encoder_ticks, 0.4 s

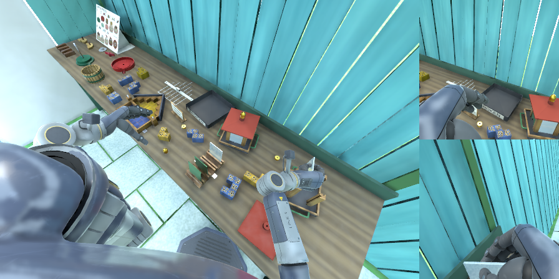R joints 6 -1 -29 90 -73 -78 147, 491 -258 1058, 81 -24 -54, -16 -97 20, 0, tips 17 43 121, 21 58 124, 5 57 124, -12 60 122, -28 77 109. L joints 83 11 -20 121 64 -100 2, 367 344 1207, 35 -59 -73, -92 -37 -14, 96, tips 15 12 123, 21 -106 124, 4 -106 125, -13 -107 122, -28 -104 102. Torso joints 801. Base. Head 19 56. Camera 100 24 1651, 53 18 -83, 32 -95 0
2112,2034,1723,3068,1223,1164,3722,0,17,43,121,21,58,124,5,57,124,-12,60,122,-28,77,109,2995,2169,1815,3420,2772,914,2067,96,15,12,123,21,-106,124,4,-106,125,-13,-107,122,-28,-104,102,801,0,0,2048,2264,2681

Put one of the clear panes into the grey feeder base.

2112,2032,1724,3037,1214,1175,3754,0,18,53,118,21,53,122,5,52,122,-12,60,122,-28,77,109,2995,2169,1815,3420,2772,914,2067,96,15,12,123,21,-106,124,4,-106,125,-13,-107,122,-28,-104,102,801,0,0,2048,2264,2681
